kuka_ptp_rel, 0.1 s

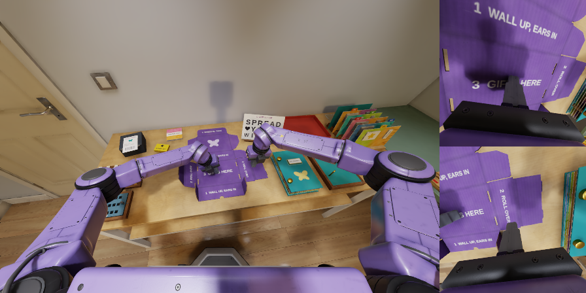R joints 88 43 77 97 61 86 22, 521 -165 898, 5 4 -100, 14 -99 -3, 0. L joints 65 28 91 84 58 65 46, 531 18 816, 11 -36 -92, 13 -92 38, 0. Torso joints 789. Base. Head 0 50. Camera 125 0 1500, 64 0 -77, 0 -100 0

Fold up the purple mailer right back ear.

R: PTP_REL {A1 -0.37, A2 -3.50, A3 0.01, A4 -7.22, A5 1.33, A6 -0.08, A7 -3.84}
R: GRIP(0.1)
L: GRIP(0.1)
